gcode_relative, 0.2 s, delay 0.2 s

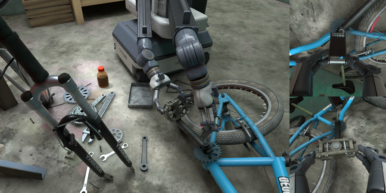R 295 643 207, -13 86 -50, 98 5 -17, 97, tips 0 -59 145, 12 55 147, -12 56 147. L 286 864 312, -26 37 -89, -74 -67 -7, 36, tips 0 27 145, 12 -27 146, -12 -27 146. Camera 681 1176 821, -32 -68 -66, -90 43 0

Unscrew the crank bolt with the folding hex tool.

T1 G91 G1 X0.0 Y0.0 Z0.0 A0.0 B0.0 C0.0 S82.4
T2 G91 G1 X-7.2 Y-10.8 Z-1.3 A2.3 B-5.8 C17.4 S21.9
